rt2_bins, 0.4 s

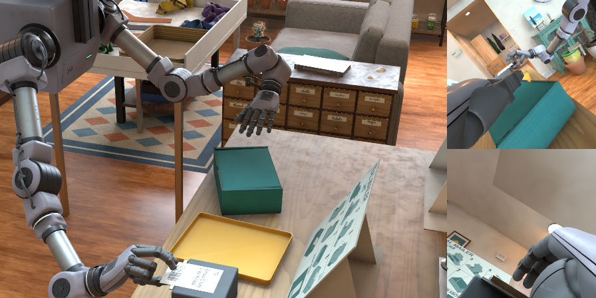R 579 -618 915, 97 15 -21, 20 3 98, 31, tips 15 24 124, 22 70 126, 5 70 125, -11 40 66, -27 38 60. L 603 47 924, -3 -33 -94, 5 94 -34, 27, tips 56 -104 75, 30 -140 101, 5 -151 105, -20 -145 97, -44 -119 89. Base. Camera 969 -1665 1781, -23 86 -46, 96 27 2

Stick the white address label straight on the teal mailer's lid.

0 128 128 128 128 128 128 181 128 130 128 128 125 128 128 127 129 128 128 128 128 128 128 128 128 128 128 128 128 183 128 128 128 128 128 128 128 128 128 128 128 128 128 128 128 128 128 128
